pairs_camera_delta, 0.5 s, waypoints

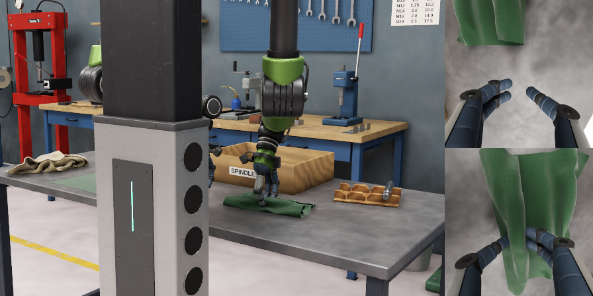R 127 150 1625, 4 97 24, 51 -22 83, 22, tips 0 -21 144, 12 17 147, -12 18 147. L -63 112 1686, 11 94 33, -56 34 -76, 23, tips 0 21 146, 12 -19 146, -12 -19 146. Base. Camera 458, 0 -99 -17

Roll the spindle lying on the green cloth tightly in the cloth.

R: position x=+0 y=+2 z=+2 grip=-14 thumb thumb_x=+0 thumb_y=+28 thumb_z=-13 index index_x=+0 index_y=-25 index_z=-12 middle middle_x=+0 middle_y=-25 middle_z=-11 | L: position x=-1 y=+0 z=-1 grip=+1 thumb thumb_x=+0 thumb_y=+1 thumb_z=+0 index index_x=+0 index_y=-1 index_z=+0 middle middle_x=+0 middle_y=+0 middle_z=+0 | base forward=+0 left=+0 turn_left=+0.0
